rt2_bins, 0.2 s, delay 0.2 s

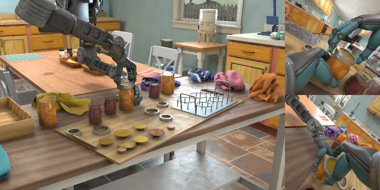R 331 -193 132, -1 0 -100, 43 90 0, 81, tips 15 -1 124, 23 94 125, 6 94 125, -10 40 65. L 334 -192 56, -9 -89 -44, -99 11 -2, 67, tips 15 -6 124, 21 -87 125, 4 -88 125, -12 -86 122. Base. Camera 607 -1502 496, -14 94 -30, 99 15 1

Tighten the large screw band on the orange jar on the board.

0 128 128 129 128 128 186 42 128 128 128 128 128 128 128 128 128 128 128 128 128 128 128 128 128 128 118 128 128 128 128 128 128 128 128 128 128 128 128 128 128 128
